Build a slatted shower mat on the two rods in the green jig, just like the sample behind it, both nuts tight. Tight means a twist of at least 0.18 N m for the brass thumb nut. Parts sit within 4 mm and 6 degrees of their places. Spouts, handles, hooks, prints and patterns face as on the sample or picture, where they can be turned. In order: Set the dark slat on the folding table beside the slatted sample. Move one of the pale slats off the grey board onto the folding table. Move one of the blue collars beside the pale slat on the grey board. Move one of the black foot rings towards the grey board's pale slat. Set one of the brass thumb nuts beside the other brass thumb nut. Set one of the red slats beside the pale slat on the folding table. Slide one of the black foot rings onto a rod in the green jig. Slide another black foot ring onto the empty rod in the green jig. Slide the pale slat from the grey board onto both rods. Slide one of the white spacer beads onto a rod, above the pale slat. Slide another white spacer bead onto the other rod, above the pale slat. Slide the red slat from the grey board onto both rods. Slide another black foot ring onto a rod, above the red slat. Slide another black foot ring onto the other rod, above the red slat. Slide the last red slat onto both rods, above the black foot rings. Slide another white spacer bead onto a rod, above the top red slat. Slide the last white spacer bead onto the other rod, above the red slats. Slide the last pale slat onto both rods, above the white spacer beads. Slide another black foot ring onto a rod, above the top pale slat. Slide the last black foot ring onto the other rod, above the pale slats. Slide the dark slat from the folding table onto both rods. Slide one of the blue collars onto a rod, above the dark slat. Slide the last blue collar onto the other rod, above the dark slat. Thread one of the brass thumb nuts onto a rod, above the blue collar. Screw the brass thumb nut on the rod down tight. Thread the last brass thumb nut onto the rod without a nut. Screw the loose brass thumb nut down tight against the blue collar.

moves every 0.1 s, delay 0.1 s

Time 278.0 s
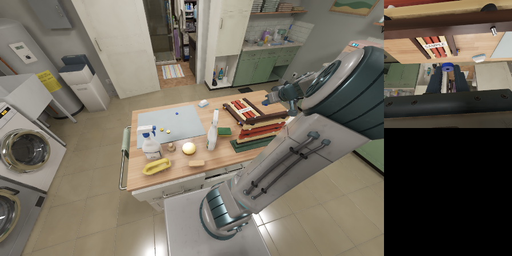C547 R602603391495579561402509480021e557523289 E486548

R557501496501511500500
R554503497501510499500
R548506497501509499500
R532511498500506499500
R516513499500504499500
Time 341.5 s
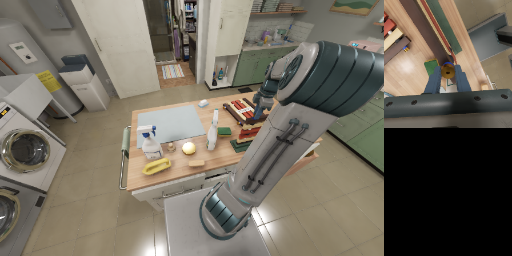C547 R584612375501600500474500403025e551524299 E486548

R500501500500552500500
R500501500500552500500e499500502
R500501500500553500500
R500501500500553500500
R499501500500552500500
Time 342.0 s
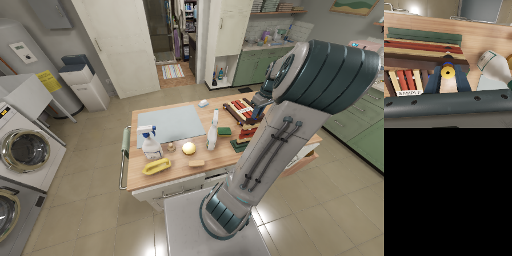C547 R584612375500600500406500466025e549524301 E486548

R499501500500552500500
R500501500500553500500
R499501500500553500500
R499501500500552500500
R499501500500552500500
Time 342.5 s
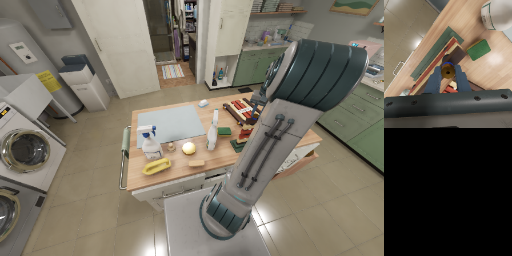C547 R584612375500600500414500550025e546523302 E486548

R499501500500553500500
R499501500500553500500
R500501500500552500500
R500501500500552500500e499500500
R500501500500553500500
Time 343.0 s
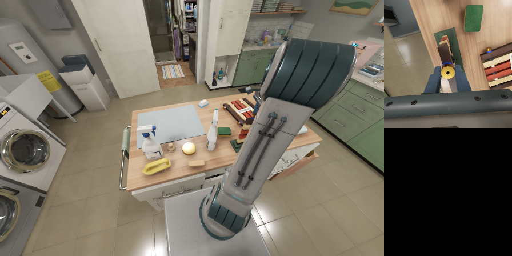C547 R584612375501600501501499600025e544523303 E486548

R500501500500553500500
R500501500500552500500
R500501500500552500500
R500501500500553500500
R500501500500553500500
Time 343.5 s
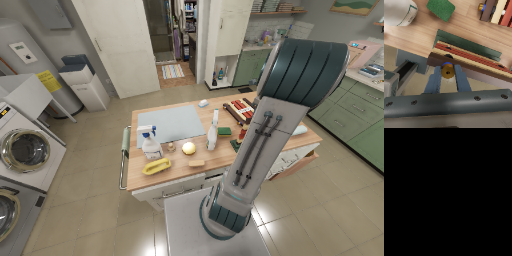C547 R584612375501600501583499556025e542523304 E486548

R500501500500552500500
R500501500500549500500
R500501500500531500500
R500501500500512500500
hold
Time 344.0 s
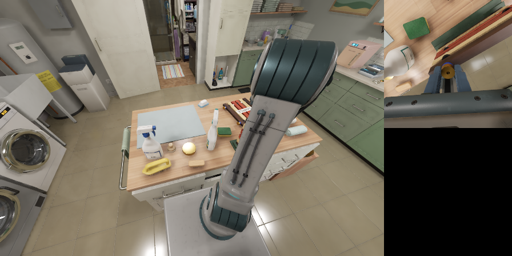C547 R584612375501600501597499475025e540523305 E486548

hold
R500501500500499500510
R500501500500499500507
R500500500500496500500
R499500500500478500500
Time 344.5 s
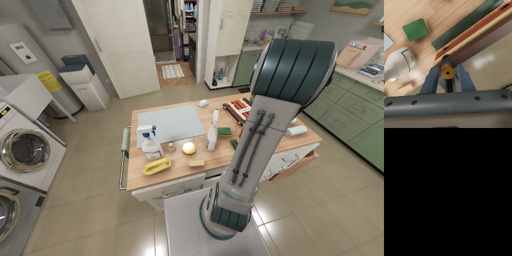C547 R584613375501600501596499473032e540524305 E486548

R499500500500458500500
R500500500500448500500
R500500500500446500500e507499496
R501500500500446500500
R501499500500446500500
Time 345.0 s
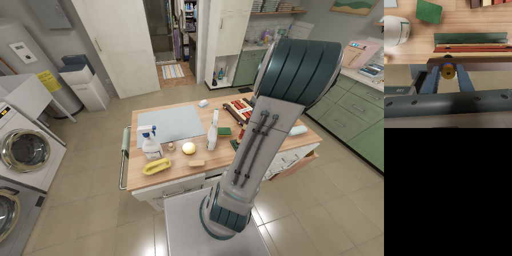C547 R584613375501600501594499533032e542523304 E486548

R500500500500446500500
R499500500500447500500
R500500499500447500500
R500500500500446500500
R500500500500446500500
